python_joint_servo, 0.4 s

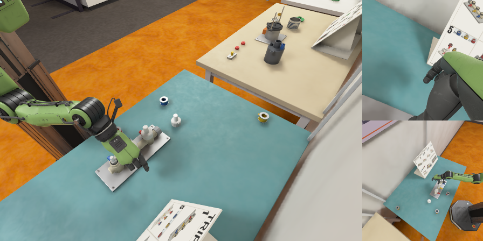R joints 22 15 82 -69 36, 614 -299 68, 8 12 -99, 82 -57 0, 45, tips 14 8 125, 15 92 125, 6 44 75, -10 41 66. Torso joints 814. Base. Camera 835 -563 641, -15 61 -77, 98 20 -4
arm.servo_j([0.390, 0.257, 1.429, -1.212, 0.626])
arm.gripper.move(0.045)
arm.move_thumb(0.014, 0.008, 0.125)
arm.move_index(0.015, 0.092, 0.125)
arm.move_middle(0.006, 0.044, 0.075)
arm.move_ring(-0.010, 0.041, 0.066)
torso.move(0.814)
base.move(0.000, 0.000, 0.000)

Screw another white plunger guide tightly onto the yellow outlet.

arm.servo_j([0.278, 0.244, 1.588, -1.242, 0.712])
arm.gripper.move(0.052)
arm.move_thumb(0.014, 0.001, 0.124)
